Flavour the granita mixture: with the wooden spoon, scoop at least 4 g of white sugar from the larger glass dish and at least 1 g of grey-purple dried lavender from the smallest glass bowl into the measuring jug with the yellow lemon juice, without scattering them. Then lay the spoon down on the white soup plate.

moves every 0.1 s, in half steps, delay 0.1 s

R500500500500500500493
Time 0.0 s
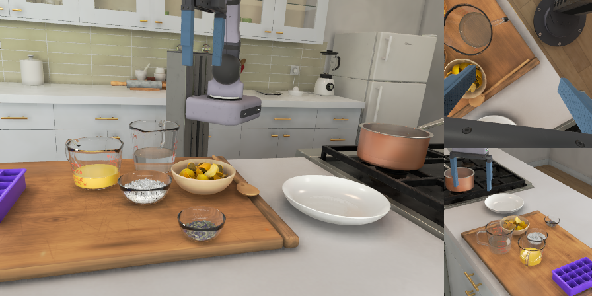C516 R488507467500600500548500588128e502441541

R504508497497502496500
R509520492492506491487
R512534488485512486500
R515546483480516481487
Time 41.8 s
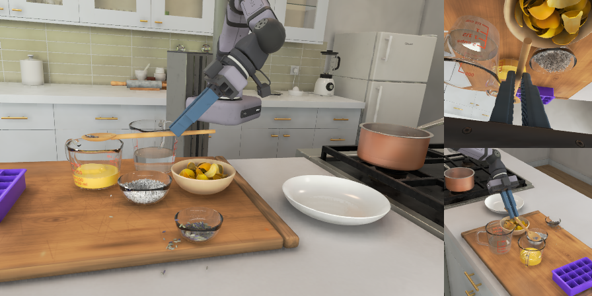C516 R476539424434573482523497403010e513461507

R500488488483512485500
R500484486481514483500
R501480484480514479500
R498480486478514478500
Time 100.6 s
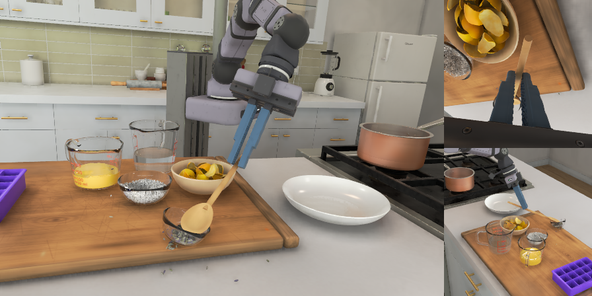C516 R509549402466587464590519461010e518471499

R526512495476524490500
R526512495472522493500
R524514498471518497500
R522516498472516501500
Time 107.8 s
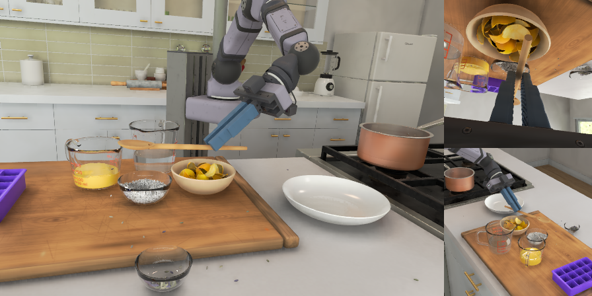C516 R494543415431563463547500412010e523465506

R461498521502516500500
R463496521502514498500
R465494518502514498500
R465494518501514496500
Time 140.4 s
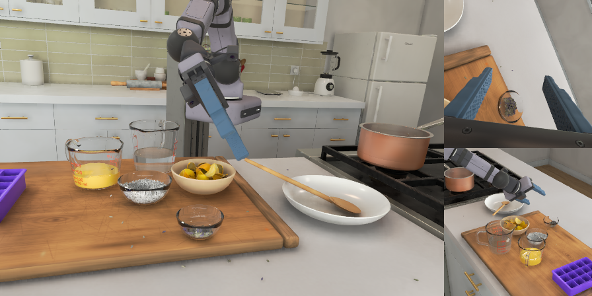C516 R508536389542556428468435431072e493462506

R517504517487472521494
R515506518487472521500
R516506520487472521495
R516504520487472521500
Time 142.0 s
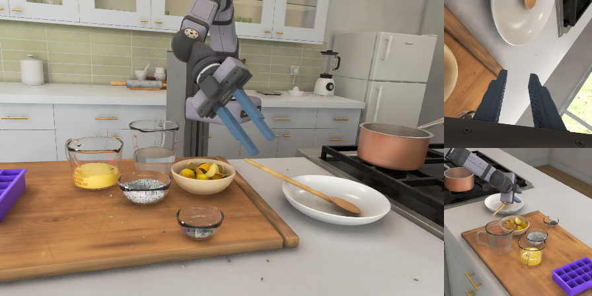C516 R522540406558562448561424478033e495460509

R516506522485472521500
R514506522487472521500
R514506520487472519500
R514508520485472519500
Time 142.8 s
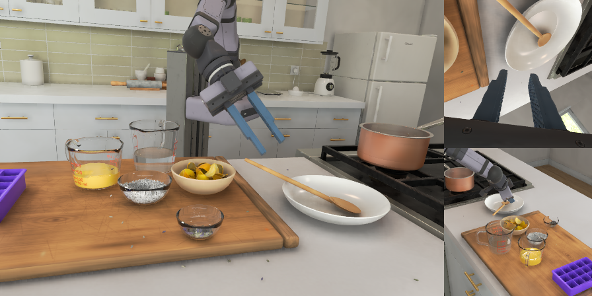C516 R529543415559569459581446524033e497458510

R512508520485472519500
R511508518487472519500
R511508518487470519500
R513508518485470519500
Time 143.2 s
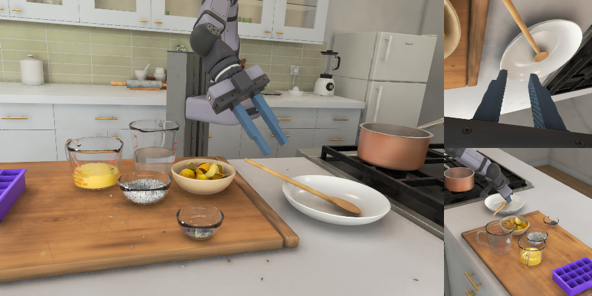C516 R531544420557573463580461546033e499456512

R511510518485472519500
R509510519487472519500
R509510517487472519500
R511510514485472519500
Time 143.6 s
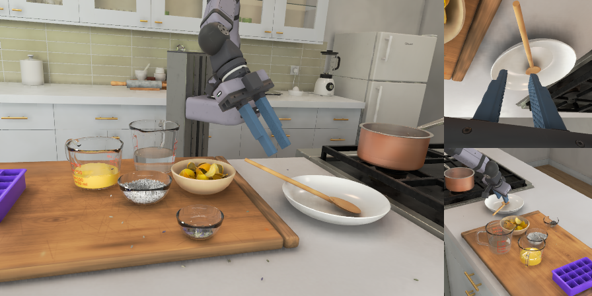C516 R534546424554578467571478566033e501455513

R511512516487472519500
R509512517487472519500
R506512513489474516500
R506510511490478514500
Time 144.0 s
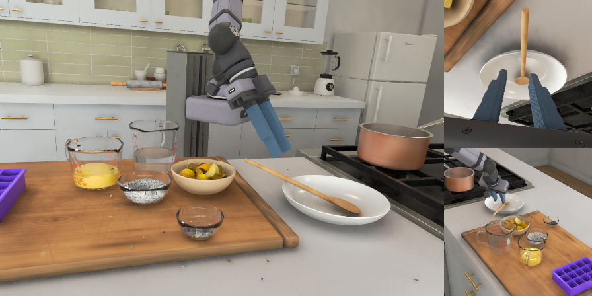C516 R536549427549582470558495582033e503454514

R506508509492482512500
R503504506495490507500
hold
R500500500
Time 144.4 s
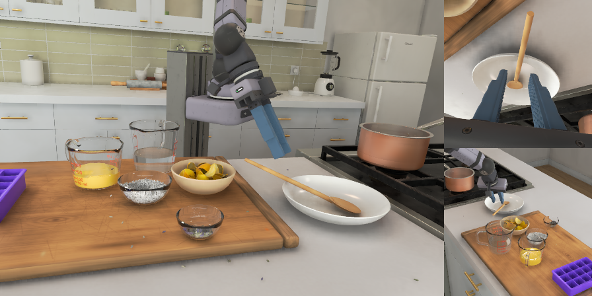C516 R537550428547583471548503587033e505453515

hold
R500504500
R500520500
R500538500
R500542500
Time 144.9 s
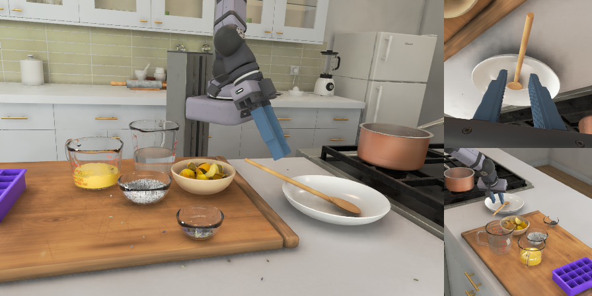C516 R537552428547583471549503587033e505454514

R500536500
R500530500
R500524500
R500514500
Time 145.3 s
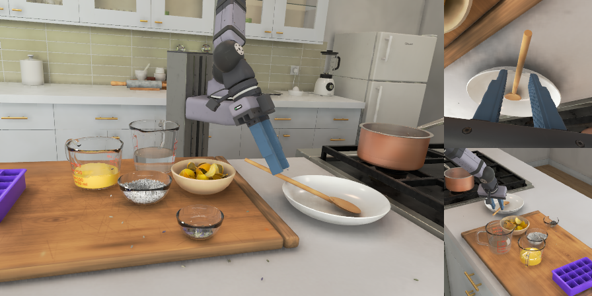C516 R537560428547583471549503587033e505457511

hold
R498500500
R498500500500500500486
R500500500
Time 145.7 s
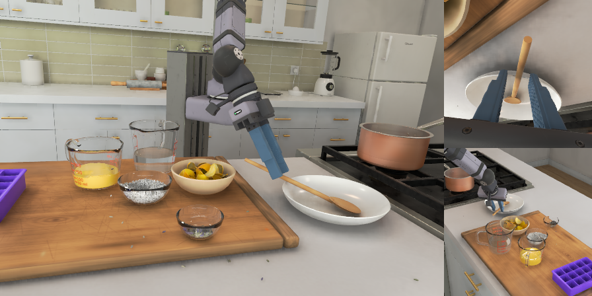C516 R537562428547583471549503587033e505458510

hold
hold
R500500500500500500480
hold
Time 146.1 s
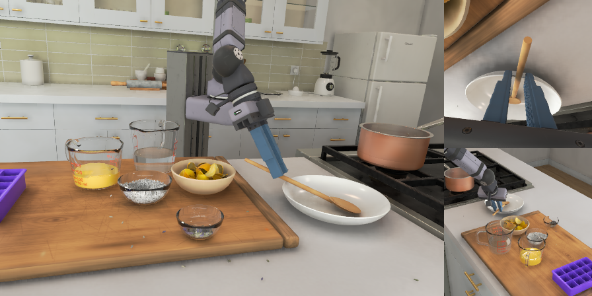C516 R537562428547583471549503587019e505458510

hold
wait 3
R500476500
R500452500
R494446499505508495500
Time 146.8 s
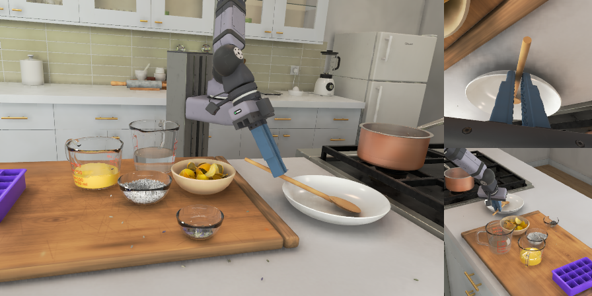C516 R537560428547583471549503587010e505457511

R489454498510518490500
R485464497516524487500
R485474497518526485500
R485480497518528485500
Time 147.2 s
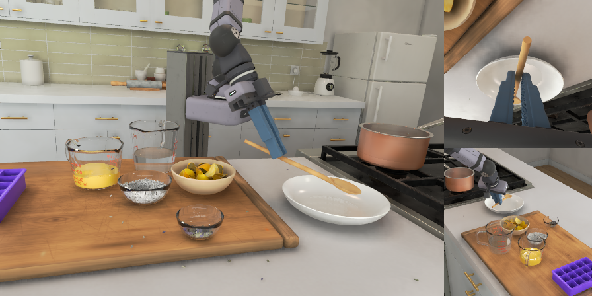C516 R535550428549583471558494581010e503454514

R483484495518528485500
R484486493518528485500
R484486491518528485500
R484486491518528485500
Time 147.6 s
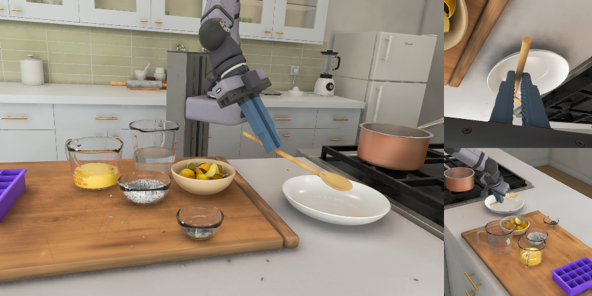C516 R531546427552581472572476565010e501454514

R484488491518528487500
R484486489518528487500
R483486487516528485500
R483486485516530485500
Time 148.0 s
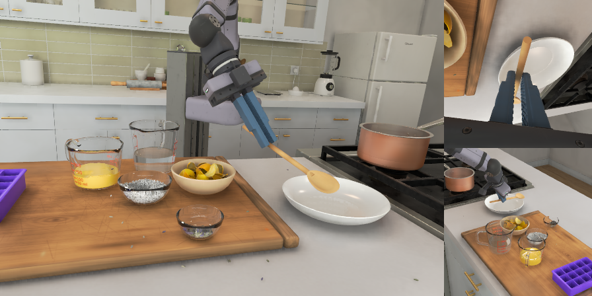C516 R528543425554579471581460544010e499455513

R483488485516530485500
R483486483516528487500
R481484483516528487500
R481482483516530485500
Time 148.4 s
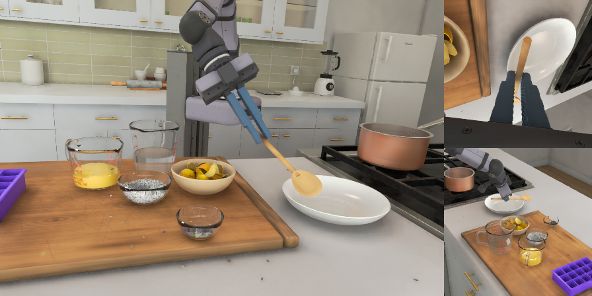C516 R524540421556577469583447520010e497456512

R480480481516530485500
R480478479516530485500
R480478479516530485500
R480478479514530485500
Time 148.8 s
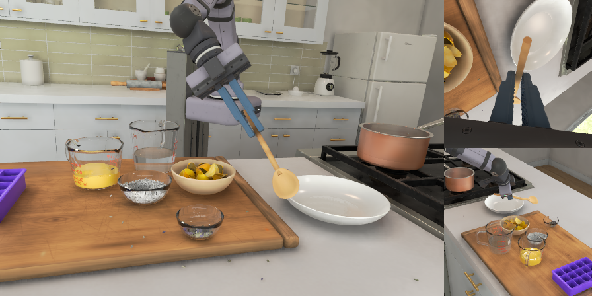C516 R519536417557574465578438494010e495457512

R480478479514528485500
R478476478514530485500
R478476478516530485500
R480474477513530483500
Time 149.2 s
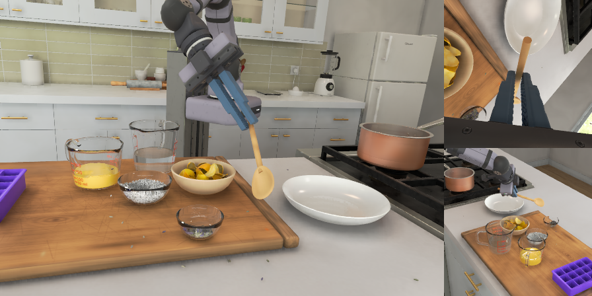C516 R515531413557572461567432470010e493458511

R481476475513530483500
R481478475513530483500
R479480475514530485500
R481482475513528483500
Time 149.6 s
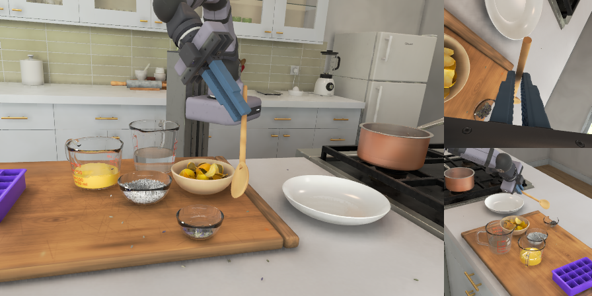C516 R511526408556570456549429449010e491459510

R483486475513528483500
R487490474513528483500
R489494473514528485500
R492496477512522488500
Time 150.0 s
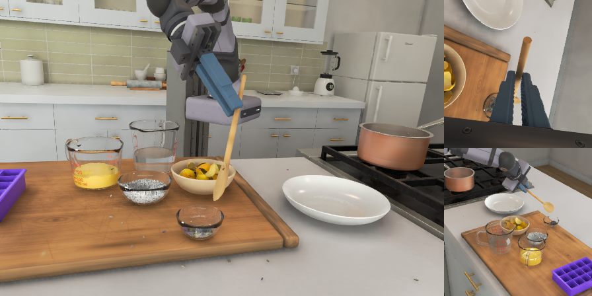C516 R507523402554568451527431433010e490461508

R495500485508516490500
R496500491505510493500
hold
R500500500
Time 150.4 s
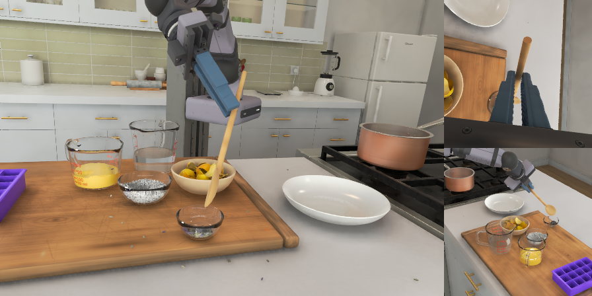C516 R505522398553568449513434426010e489463506

hold
hold
R498504500499506492500
R496508501497512484500
R494508501495514483500
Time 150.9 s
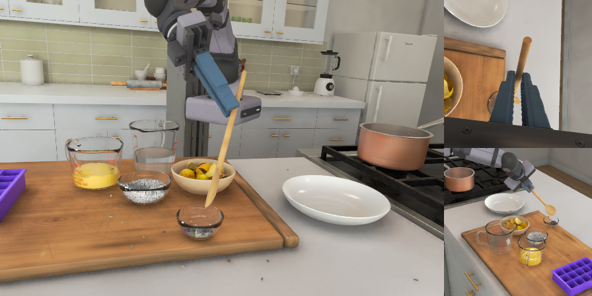C516 R505523398554567448510434426010e489463507

R494508501495514483500
R494508499497514482500
R494508499497514482500
R496508501497514482500
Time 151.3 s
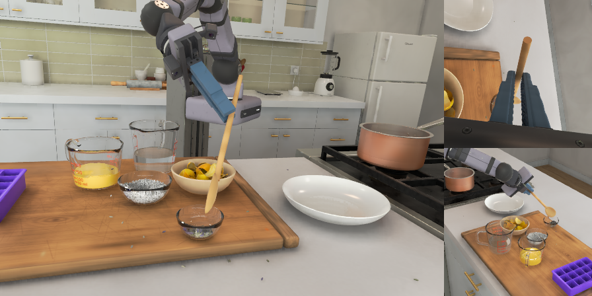C516 R504525398556557440493431428010e488461509

R496510501497516480500
R496510501495516481500
R496512501495514483500
R496516499497512484500
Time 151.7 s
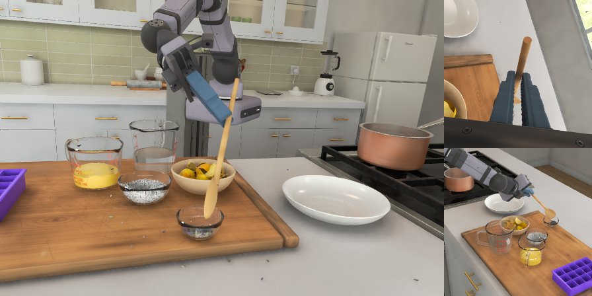C516 R503527398556547432475431432010e487460511

R498520498498508488500
R500526498
R502528500500500502500
R504518499502494510500
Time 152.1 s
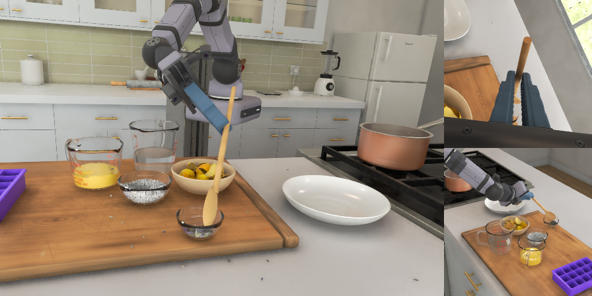C516 R503531398556541428465433435010e486461509

R504508501503488518500
R506502501506482523500
R509502503507478527500
R509502503507476529500
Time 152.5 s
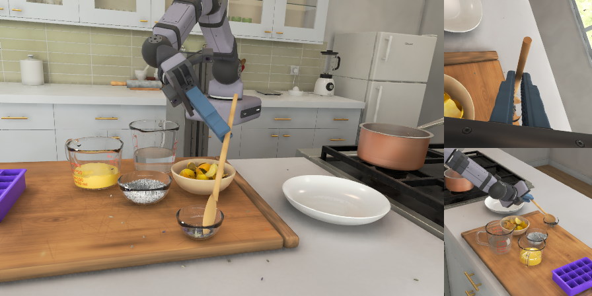C516 R504533398556549433478431431010e487463508

R506502501505478528500
R504502501505478528500
R504502501507478527500
R504500501509478529500
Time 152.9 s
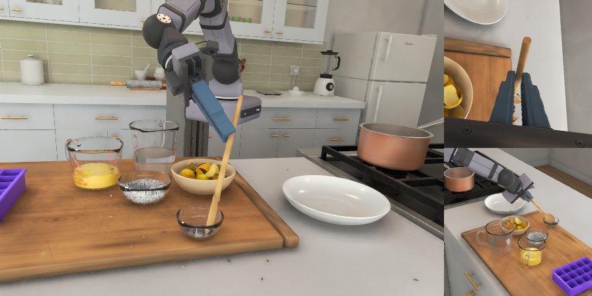C516 R505534399554564446506433426010e488464506

R502502502509478529500
R496504503505482528500
R492506503502484524500
R491506504502484524500
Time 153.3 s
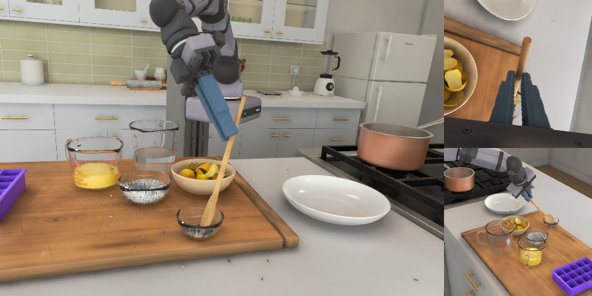C516 R505535399546578458531441425010e491469502

R490508502501486526500
R500510502501486528500
R509508505501484528500
R511512506503482530500
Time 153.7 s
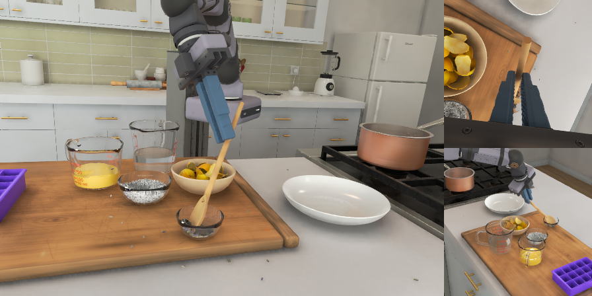C516 R504536400535586464550450429010e494470500

R511512506504482532500
R511514506506482533500
R513512504506482533500
R511512504506484533500
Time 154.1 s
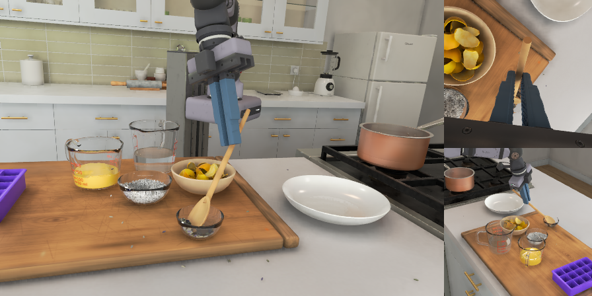C516 R506539401518594470569466436010e500472498

R511512502506484533500
R513512502506486533500
R512514500504488534500
R511516502502488534500
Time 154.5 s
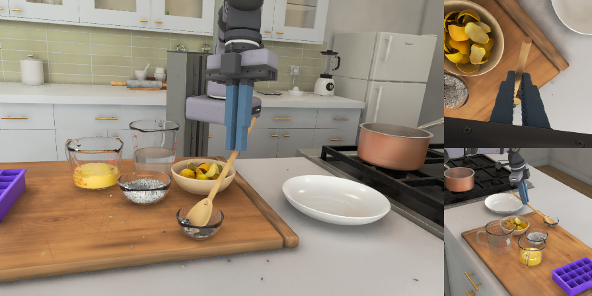C516 R508542402497597476582489444010e508477495

R507516507498488535500
R508520509491490530500
R508522511482494525500
R508526511475500517500
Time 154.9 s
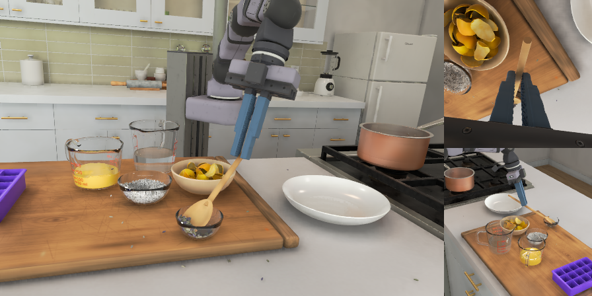C516 R510545403475593473587509451010e516475497

R512528512467502508500
R513532514464504504500
R515530518466502504500
R513524514472500505500
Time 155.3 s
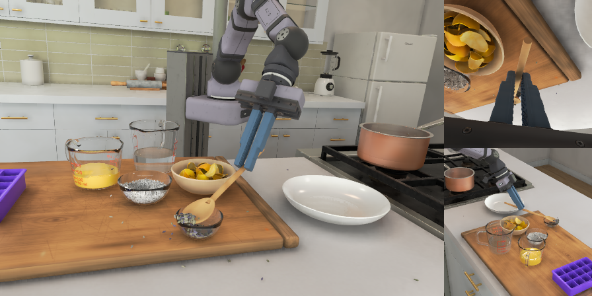C516 R512552405466581453585505448010e519463506

R507514507479500506500
R502504502489502504500
R500500500
R498500500500500502500
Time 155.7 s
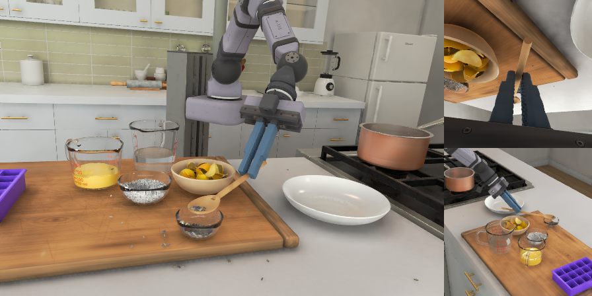C516 R514555407463571440585500448010e522461509

hold
hold
hold
R500488500496502501500
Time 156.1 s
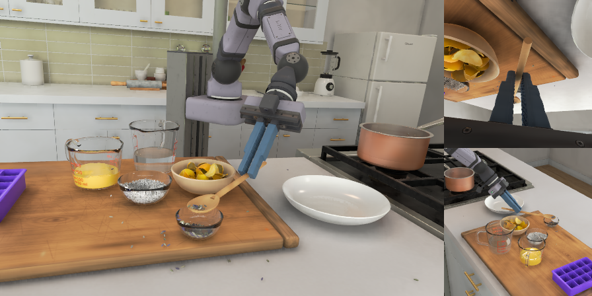C516 R514555407463571440585500448010e522461509

R498474500492502503500
R497472505491506506500
R493476505491510506500
R487480506491514506500
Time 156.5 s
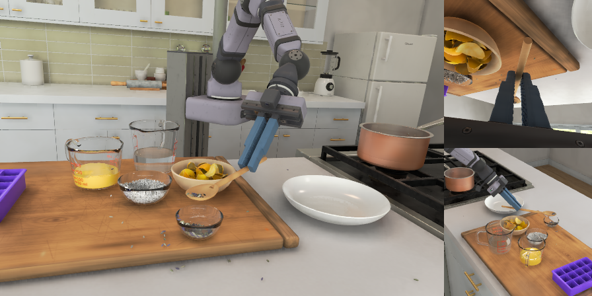C516 R514551407460568438584500446010e522460510

R484482511493516507500
R478484516495520505500
R473484517498522502500
R467486518500522500500
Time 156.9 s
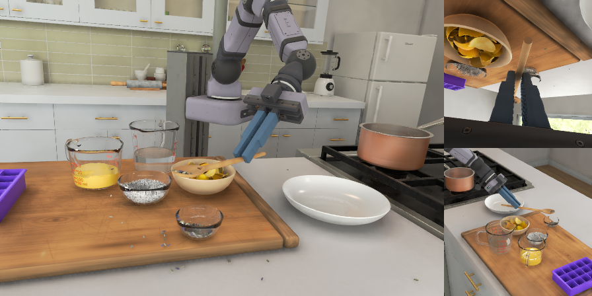C516 R510547410450562440577500436010e524460511

R465488518500522500500
R465490518500522500500
R465492518500522500500
R463496519500522500500
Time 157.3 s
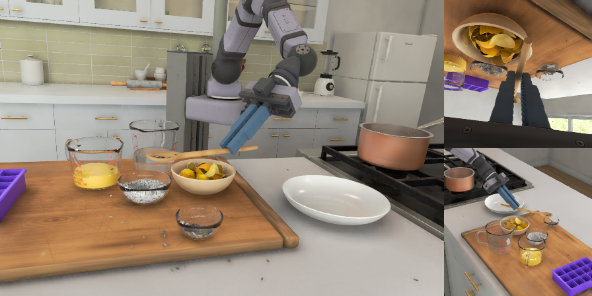C516 R503544414441563449565500424010e523460511

R462496517500522500500
R462496515500520502500
R462498515500518502500
R462498515500518500500
